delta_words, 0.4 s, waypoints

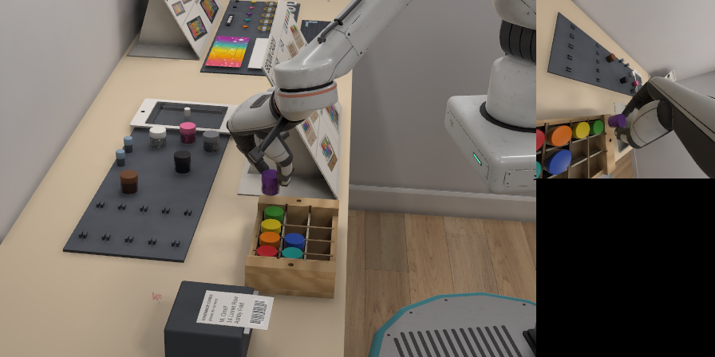R 25 741 1360, 26 91 33, -71 -5 70, 14, tips 22 41 177, 22 90 178, 10 63 90, -14 60 80, -31 59 73. Base. Camera 859, 1 49 87, 100 -2 0

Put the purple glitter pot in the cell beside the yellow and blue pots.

R right 39 down 2 near 64 ccw 2 tipright 1 close 14t501512497i501489497m500500500r500500500l501499500 B500500500
